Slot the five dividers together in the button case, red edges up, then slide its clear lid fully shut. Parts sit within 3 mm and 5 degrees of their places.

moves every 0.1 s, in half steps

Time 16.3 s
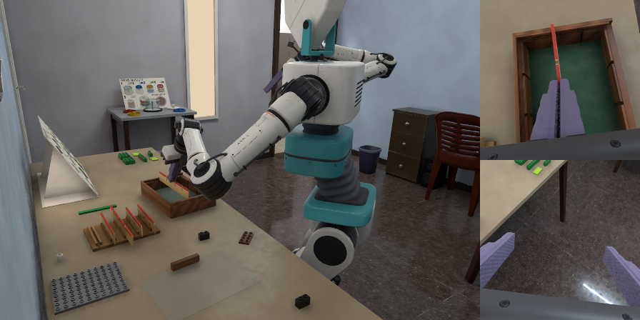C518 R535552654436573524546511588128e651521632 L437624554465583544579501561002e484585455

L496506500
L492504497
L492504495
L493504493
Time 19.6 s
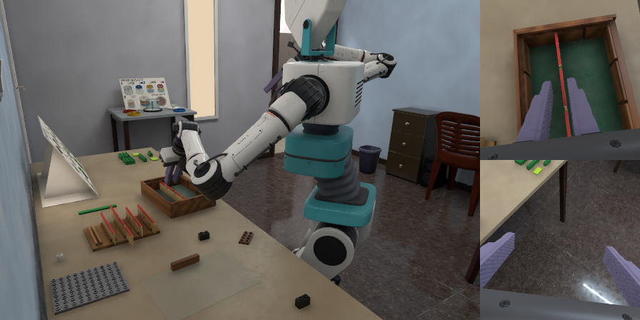C518 R535552654436573524546511588128e651521632 L436623552467584543579500561021e484584454

L471460433484502488500
L460490409481502486500
L457506400479502485500
L457508400477502483500
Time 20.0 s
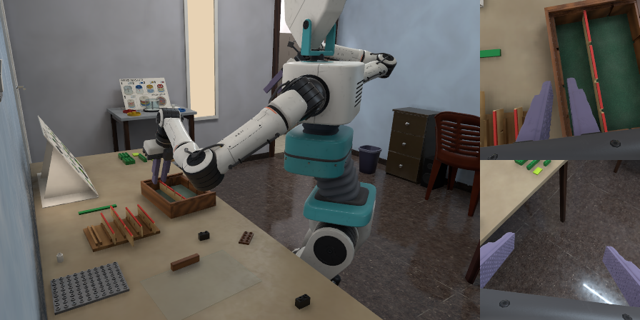C518 R535552654436573524546511588128e651521631 L428618534476592532580501560021e480575449

L458508401477502483500
L458506398477504483500
L458506398477504483500
L457506400477502483500
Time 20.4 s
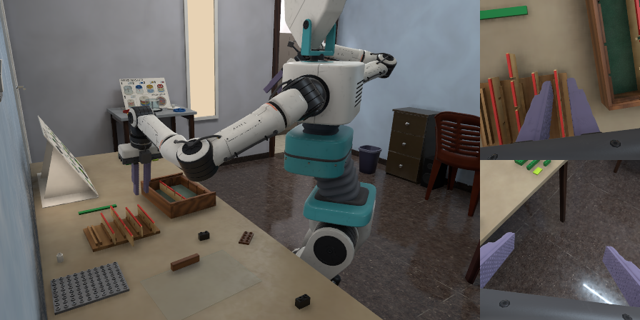C518 R535552654436573525546511588128e651521631 L419620511489598516582500558021e477568447

L458506401478502486500
L461508405478502486500
L471522430483502489500
L484534462490500496500
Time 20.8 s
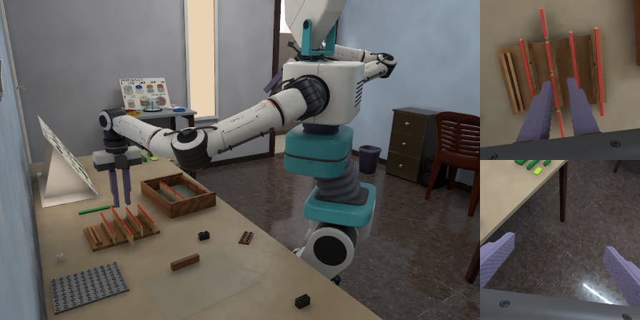C518 R535552654436573525546511588128e651521631 L411622492500600502583499556021e473563450

L493526484496500500500
L498510496497500501500
L497500501
hold
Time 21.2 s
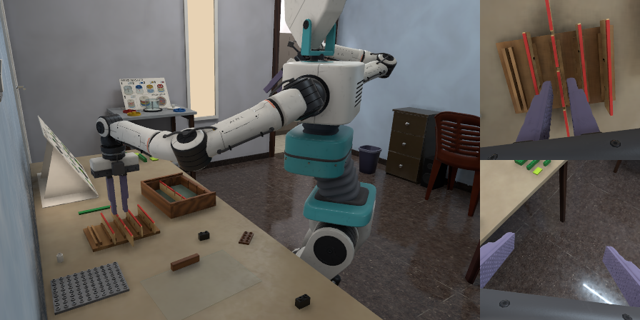C518 R535552654436573525546511588128e651521631 L410626490500600500583500556021e473564450

L500504500
L499522502
L499542502
L499552502
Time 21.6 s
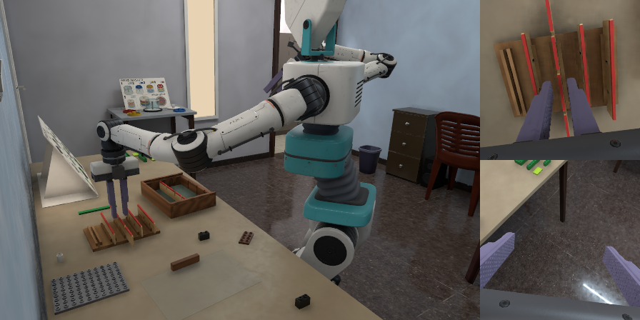C518 R535552654436573524546511588128e651521631 L410630490500600500583500556021e473565451

L500548500
L500528500
hold
hold
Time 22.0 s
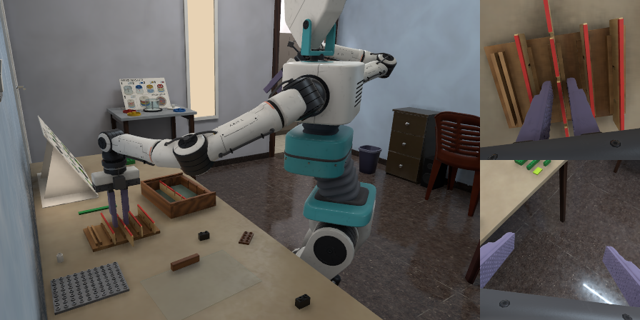C518 R535552654436573524546511588128e651521631 L410637490500600500583500556021e474567452

L500500500500500500478
hold
hold
hold
hold
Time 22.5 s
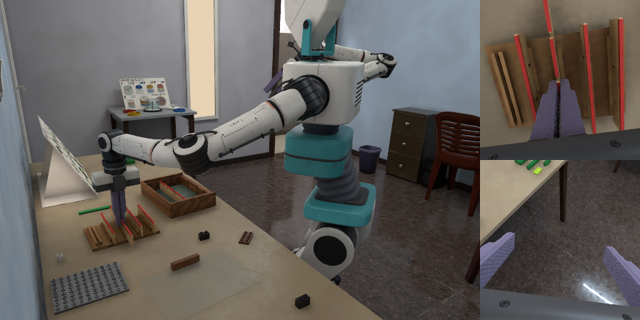C518 R535552654436573524546511588128e651521632 L410637490500600500583500556003e474567452

hold
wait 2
L500482500
L500462500
L500442500
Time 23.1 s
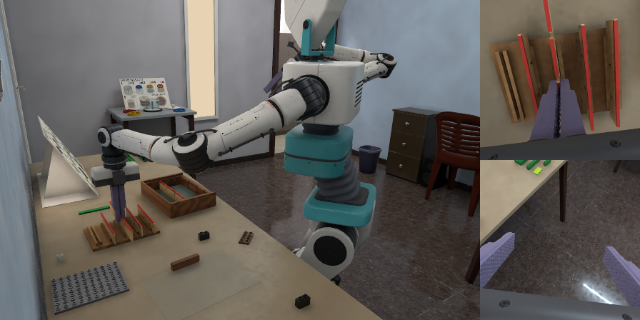C518 R535552654436573525546511588128e651521631 L410632490500600500583500556003e474566451

L500430500e493480496
L500436500e494484499
L500452500500508500500
L500474500500546500500
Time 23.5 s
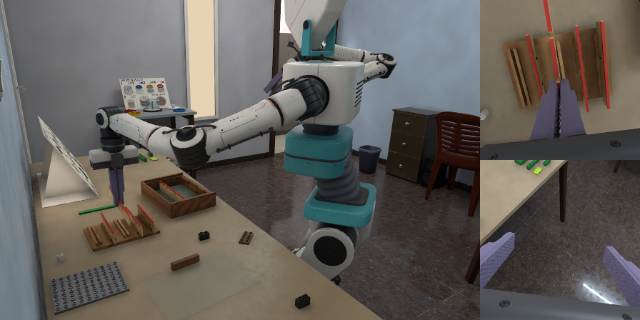C518 R535552654436573525546511588128e651521632 L409619491499600500586500550003e472562450

L500490500500586500500
L500500500501604498500
L500500500500606500500
L500500500500608500500
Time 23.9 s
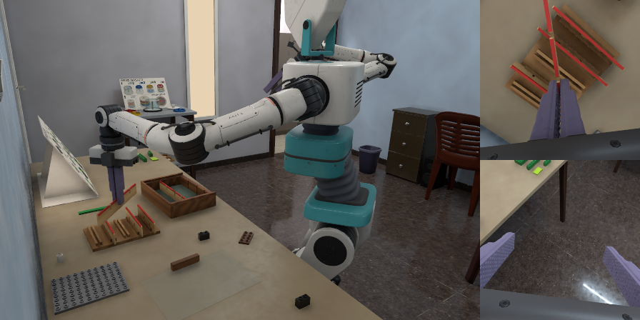C518 R535552654436573524546511588128e651521632 L410619490500600500597500476003e472559449

L500500500500608500500
L500500500500608500500
L498500499500608500500
L500500500500608500500
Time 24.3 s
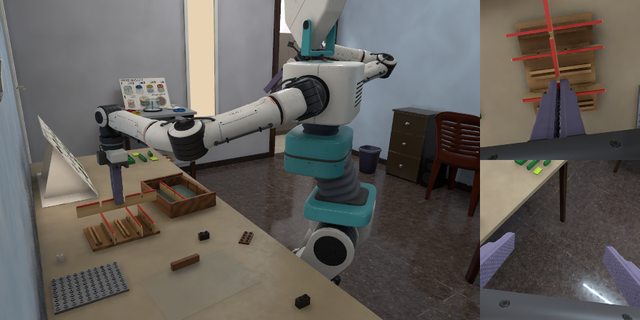C518 R535552654436573524546511588128e651521632 L409619490500600500557500418003e472557448

L502500504500602500500
L515498526500574500500
L529498549498544499500
L541498570498534499500e498516522
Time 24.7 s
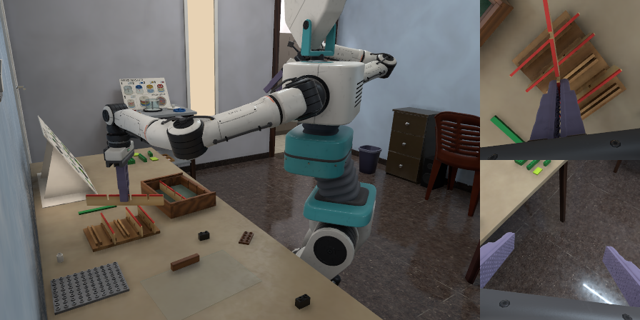C518 R535552654436573525546511588128e651521632 L414618498500600500501500400003e471556449

L549498585500536500500e495514527
L552498591500538500500e494510532
L553498589500538500500
L553498589501538498500
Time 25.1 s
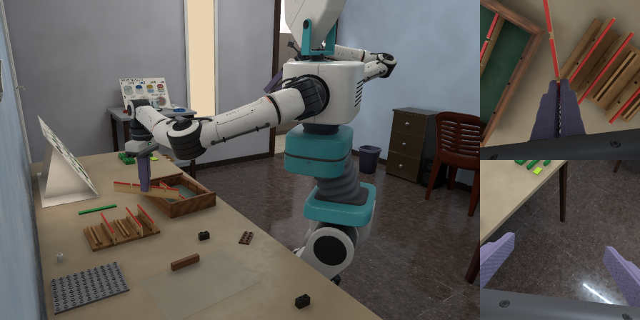C518 R535552654436573524546511588128e651520631 L425618517500600499472499404003e470559456

L551498588501538498500
L550496590501538498500
L551498588500540500500
L551498588500540500500
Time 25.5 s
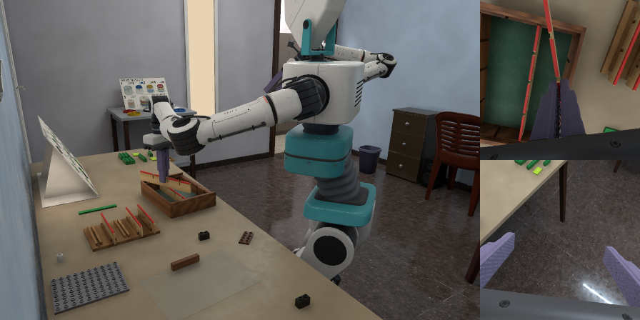C518 R535552654436573525546511588128e651520631 L435618534500600500448500415003e468560468

L551496588503538499500
L551496588503538499500
L549502585500536500500e505506571
L537518565500528500500
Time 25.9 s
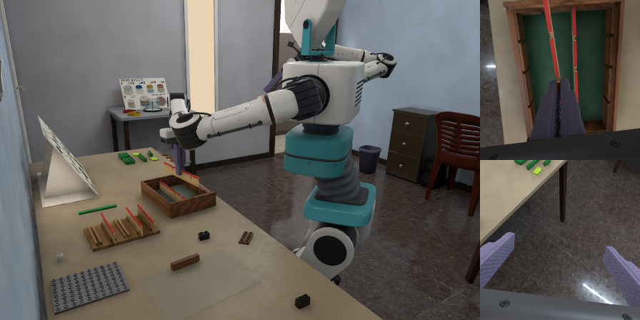C518 R535552654436573525546511588128e651520631 L447618556500600500424500435003e468560483

L523532538502518501500
L509524515502508501500
L504508505
L502502501
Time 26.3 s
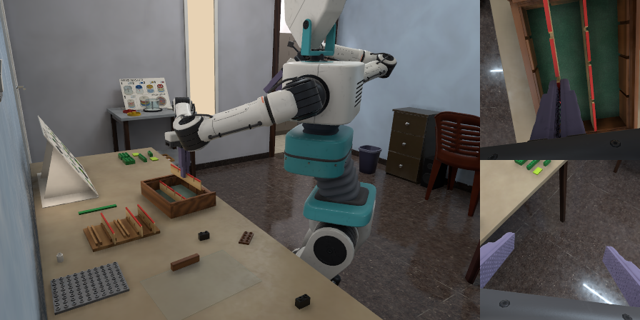C518 R535552654436573524546511588128e651521631 L449622559500600500421500439003e469562487

hold
L498500499
hold
L500502500
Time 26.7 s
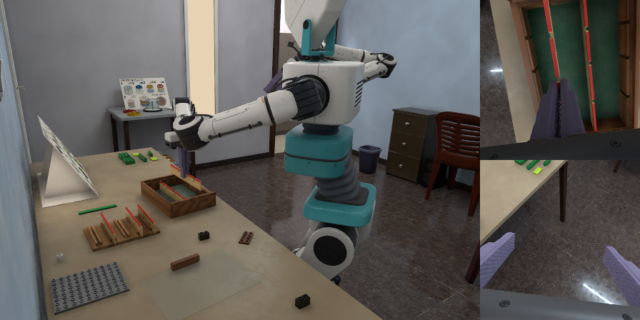C518 R535552654436573524546511588128e651521632 L449622559500600500421500439003e469562487

L501508503502500501500
L501514503503500502500
L499516502505500503500
L500514500
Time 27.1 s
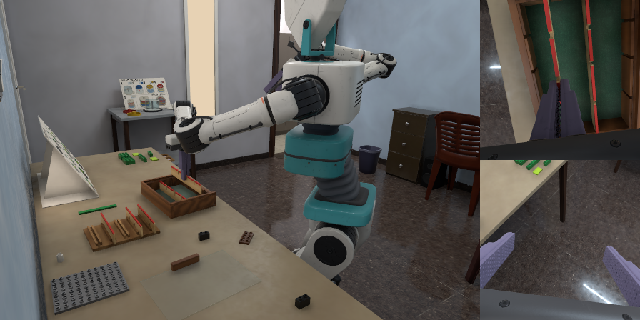C518 R535552654436573524546511588128e651521631 L449625559498600503421500439003e469564485

L502510497500500500500
L502508497497500498500
L501510498495500497500
L500510500497500498500
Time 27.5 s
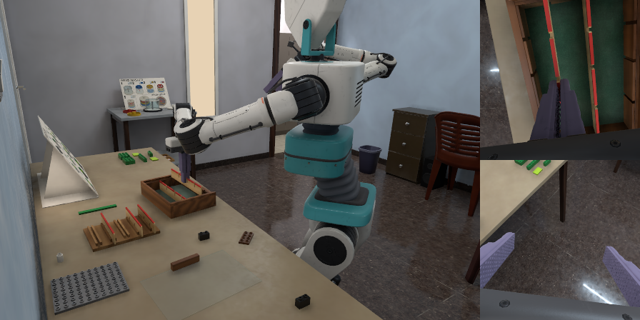C518 R535552654436573525546511588128e651521631 L449627559500600500421500439003e469564486

L499510502
L497508501
L496504500
L492504497
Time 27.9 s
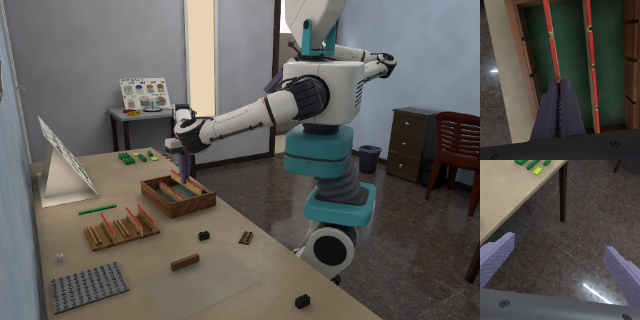C518 R535552654436573525546511588128e651521631 L449628559500600500421500439003e470564487

L492504495
hold
L498502496
L502504497
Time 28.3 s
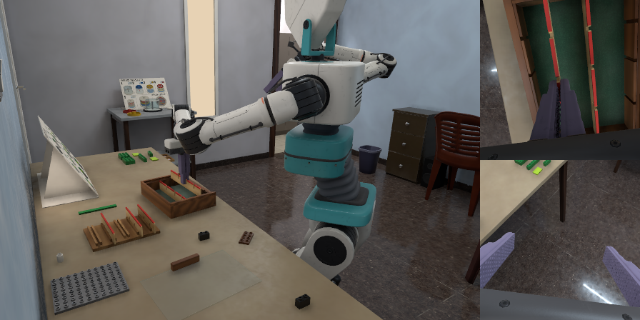C518 R535552654436573524546511588128e651521631 L449628559500600501421501439003e470565486

L503504499
L503500502
L507498504
L503502502
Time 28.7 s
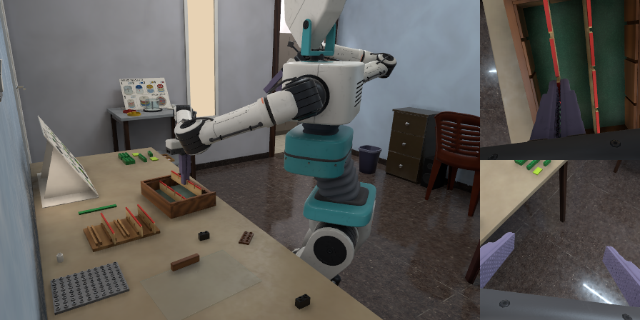C518 R535552654436573525546511588128e651521631 L449629559499600500421499439003e470565486

L499508502
L497510501
hold
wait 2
L498500499
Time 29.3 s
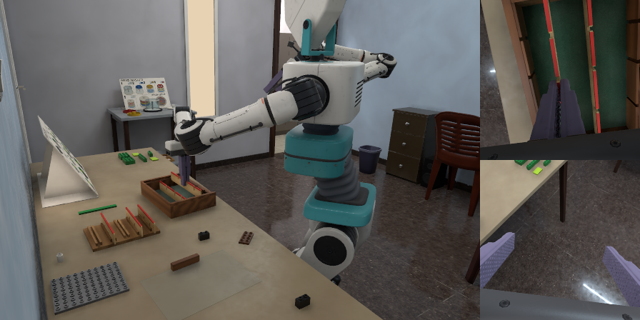C518 R535552654436573524546511588128e651521631 L449630559500600500421500439003e470565487

hold
L497500498
hold
hold
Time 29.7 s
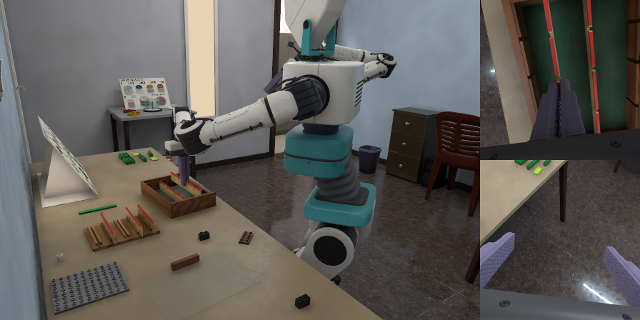C518 R535552654436573524546511588128e651521631 L449630559500600501421500439003e470565486

L498514499
L498528499
L498534499
L498532499500500500519
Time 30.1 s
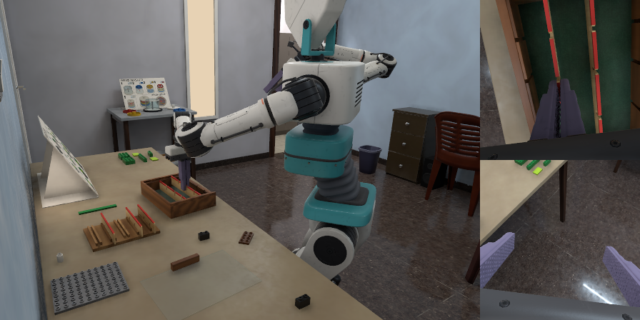C518 R535552654436573524546511588128e651521631 L449636559500600500421500439003e471567487

L498520499
L497508498
L497502498499500502500
hold
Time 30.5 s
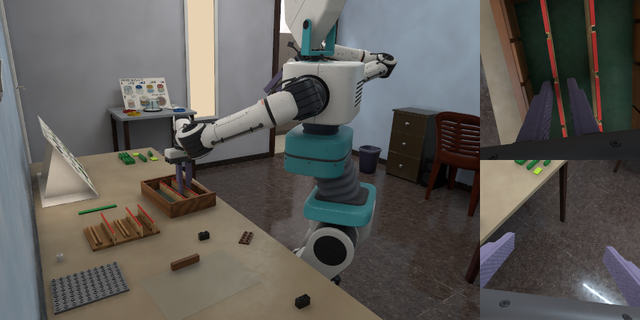C518 R535552654436573524546511588128e651521631 L448637558500600500421500439022e471568487

hold
hold
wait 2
L502500501
hold
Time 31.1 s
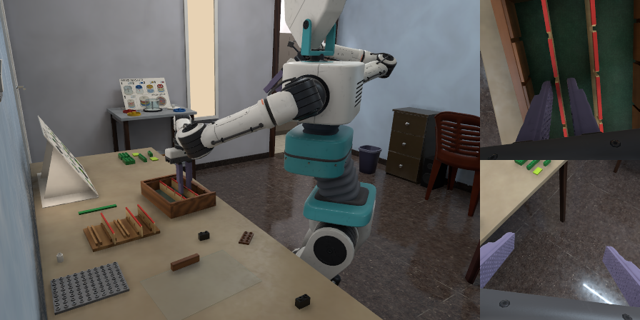C518 R535552654436573524546511588128e651521631 L448637559500600500421500439022e471568487

L502500501
hold
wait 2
L500466500
L500434500
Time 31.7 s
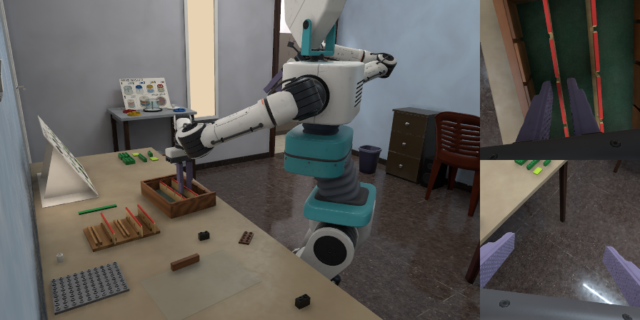C518 R535552654436573524546511588128e651521631 L449635559500600500421500439022e471567487

L500424500
L500434500500492500500e492480502
L500460500498454499500e500496507
L502488501499414497500
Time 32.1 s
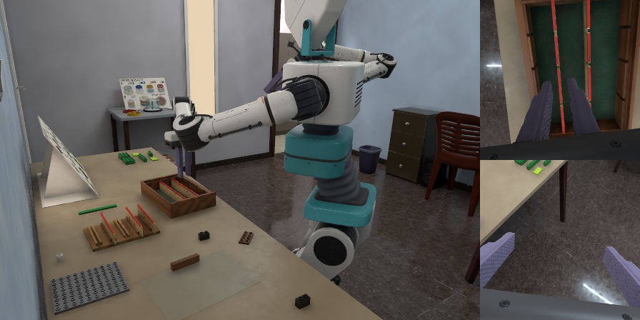C518 R535552654436573524546511588128e651521632 L448621559500600500430500428022e469562487

L502500501500396500500
L498502499500392500500
L500500500500392500500
L500500500500392500500e510522506
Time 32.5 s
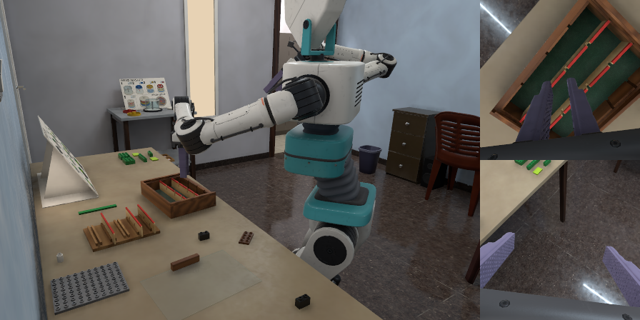C518 R535552654436573524546511588128e651520631 L449621559500600500503500400022e470565488

L500500500500392500500
L500502500500392500500
L500500500500392500500e502502501
L498500496500396500500
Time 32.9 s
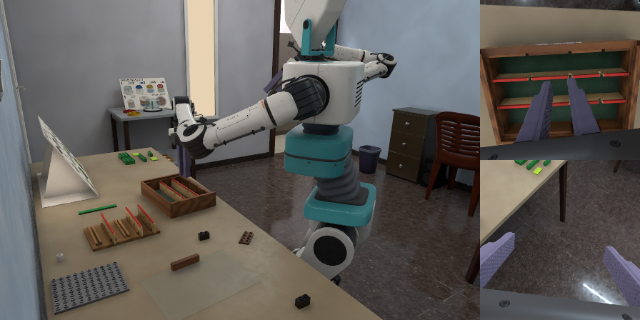C518 R535552654436573525546511588128e651520631 L449621559500600500568500427022e472568489

L483500478500428500500
L471502456500460500500
L457500433500470500500e487488442
L448498421500468500500e486482432
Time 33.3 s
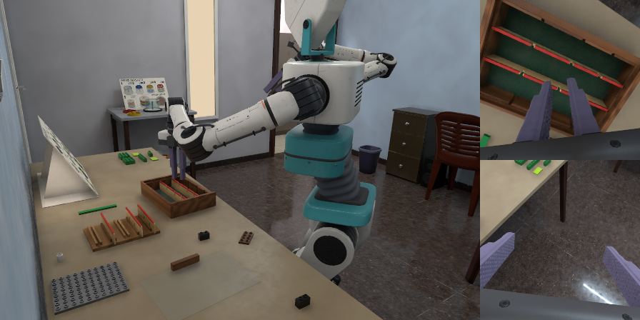C518 R535552654436573524546511588128e651521631 L443621550500600500595500470022e471568481

L444498416500466500500
L446500417500466500500
L444500416500466500500
L444500416500466500500
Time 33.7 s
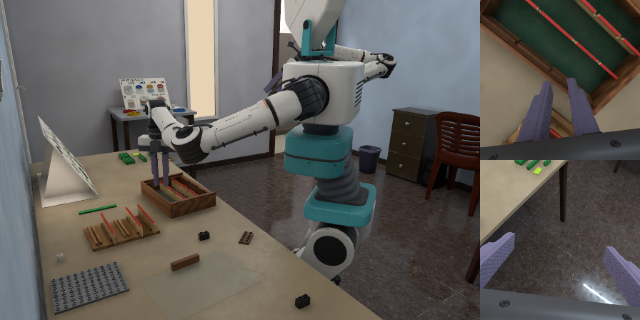C518 R535552654436573524546511588128e651521632 L431621531500600500600500495022e470566468

L445500414500466500500
L445500414499466502500
L444500416499466502500
L444500416500466500500
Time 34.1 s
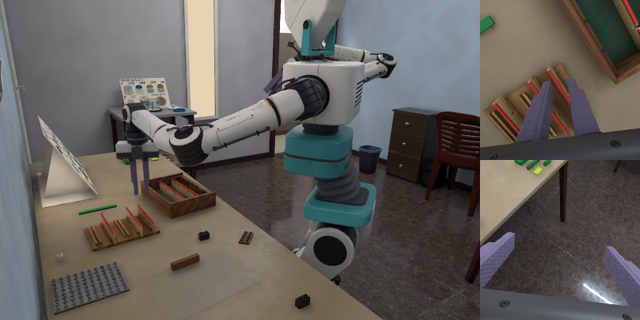C518 R535552654436573524546511588128e651521632 L419621513500600500598500522022e470563459

L444498416500466500500
L444498416499466502500
L444500416499466502500
L448506421499468502500
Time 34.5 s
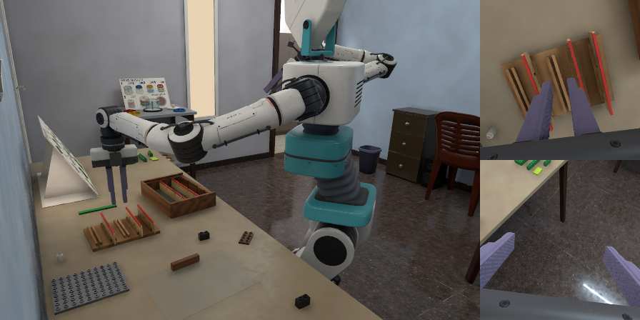C518 R535552654436573524546511588128e651521632 L406621494500600500589500546022e470560455

L462520443499476502500
L479532470499488502500
L491524487
hold
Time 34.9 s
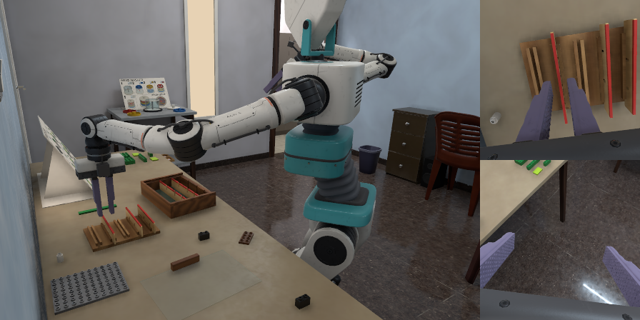C518 R535552654436573525546511588128e651521632 L401625486500600500583500556022e470560455

hold
L500502500500498500500
hold
hold
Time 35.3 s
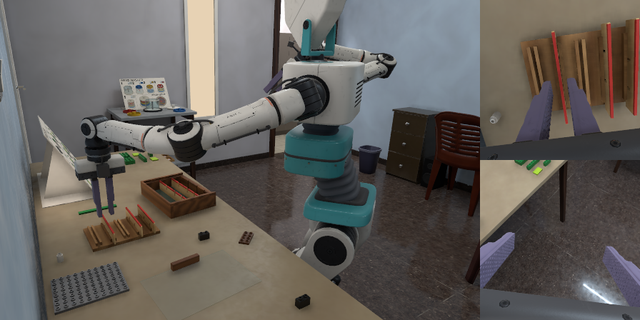C518 R535552654436573524546511588128e651521632 L401626485500600500582500557022e470560455

L501522503
L501544503
L500552500
L500544500
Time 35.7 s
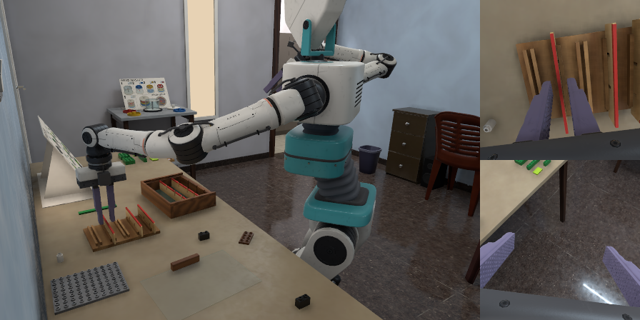C518 R535552654436573524546511588128e651521632 L401632486500600500582500557022e470562457

L500526500
L500508500
hold
L500500500500500500478
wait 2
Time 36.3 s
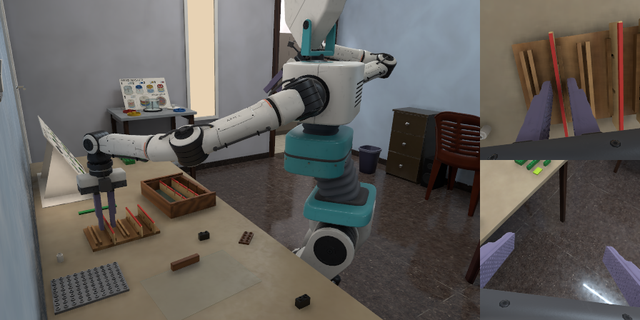C518 R535552654436573524546511588128e651521632 L401637485500600500582500557022e471563458

hold
hold
hold
hold
hold
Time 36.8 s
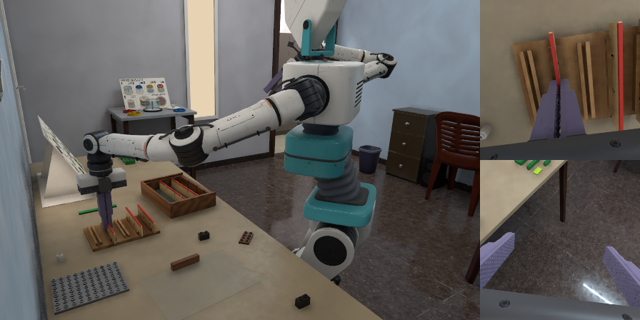C518 R535552654436573524546511588128e651521632 L401637486500600500582500557003e471563458

L500478500
L501452503500502500500e500492493
L502424504500504500500
L510414511498508499500
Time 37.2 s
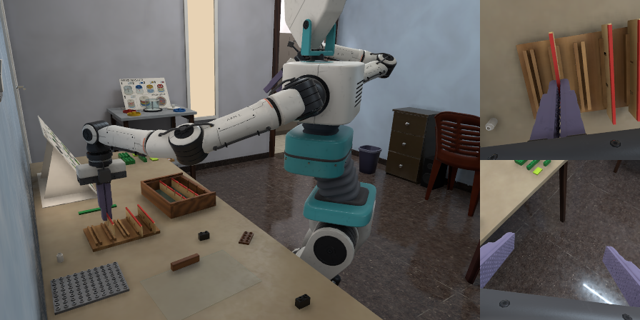C518 R535552654436573524546511588128e651521632 L401627486499600500583500555003e470561456

L521438530498520499500
L534474547501532498500
L539496555501536498500
L539500555501538498500
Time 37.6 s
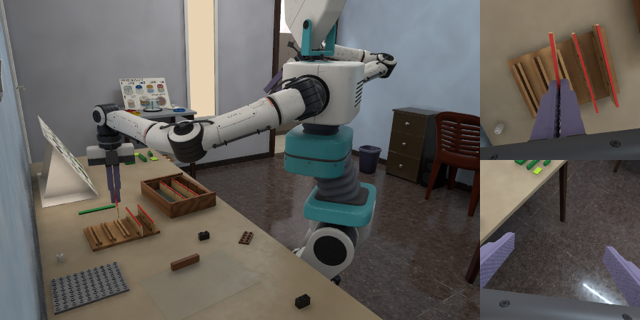C518 R535552654436573524546511588128e651521632 L407619495499600500593501537003e470560454

L538500557501538498500
L538500557500538500500
L541502556500538500500
L541502556501538498500
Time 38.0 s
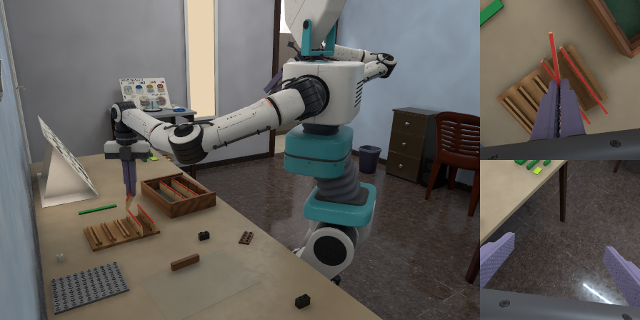C518 R535552654436573525546511588128e651521632 L415619506499600500599501512003e470562456

L538500557501536498500
L538500557500536500500
L538498557500538500500
L539500555500538500500
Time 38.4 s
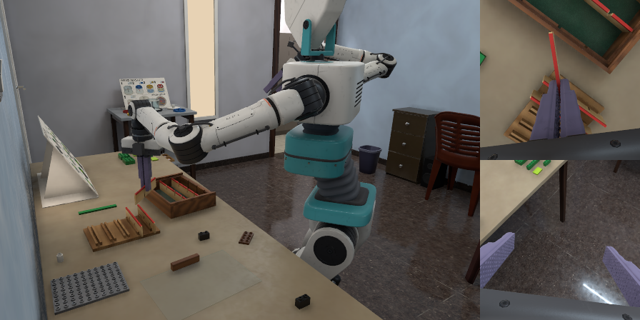C518 R535552654436573525546511588128e651521632 L424619520499600500598501480003e470563461

L539500555501538498500
L539500555501538498500
L538500557500536500500
L538500557500536500500e498508537
